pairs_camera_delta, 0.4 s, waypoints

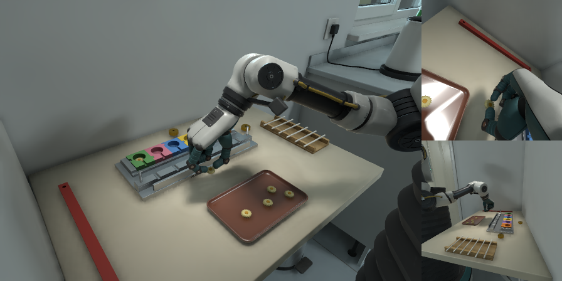R -4 65 582, -3 85 53, -87 24 -43, 5, tips 18 31 106, 18 60 108, 6 43 70, -10 41 62, -22 39 56. Base. Camera 425, 2 -85 -53

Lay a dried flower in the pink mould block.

position x=-107 y=-53 z=+79 rotation rx=-0.3 ry=+7.8 rz=+4.9 grip=-1 thumb thumb_x=+0 thumb_y=+1 thumb_z=-1 index index_x=+0 index_y=-2 index_z=-1 middle middle_x=+0 middle_y=+0 middle_z=+0 ring ring_x=+0 ring_y=+0 ring_z=+0 little little_x=+0 little_y=+0 little_z=+0 | base forward=+0 left=+0 turn_left=+0.0
